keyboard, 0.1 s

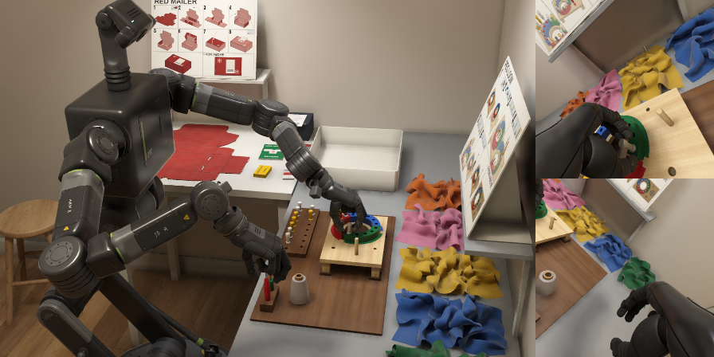R -43 829 1150, 0 100 0, 100 0 -5, 30, tips 15 24 124, 23 69 126, 6 69 125, -10 40 66, -21 39 59. L 170 937 1506, 5 100 3, -100 5 -4, 23, tips 15 -30 124, 24 -68 125, 7 -69 126, -10 -41 63, -22 -39 57. Base. Camera 1039, -2 46 89, 100 5 0

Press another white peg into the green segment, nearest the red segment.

R> x1 L> d1 r5 x1 index 0 3 -1 middle -1 4 -1
